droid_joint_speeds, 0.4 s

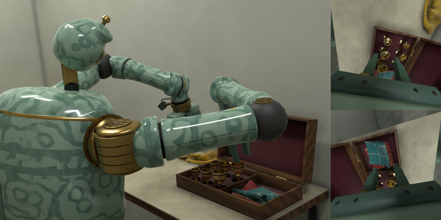R joints 106 36 -89 103 117 -107 10, 544 -150 180, 23 -1 -97, -97 -2 -23, 39. L joints 126 21 -115 97 123 -81 5, 543 82 179, 22 0 -98, 98 1 22, 40. Torso joints 262. Base. Camera -316 -959 586, 58 79 -21, 79 -60 -8

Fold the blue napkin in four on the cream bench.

[0.00, -0.01, 0.00, 0.00, 0.00, 0.00, 0.00, 0.64, 0.00, 0.00, 0.00, 0.00, 0.00, 0.00, 0.00, 0.63, 0.000, 0.031, 0.214, -0.009]
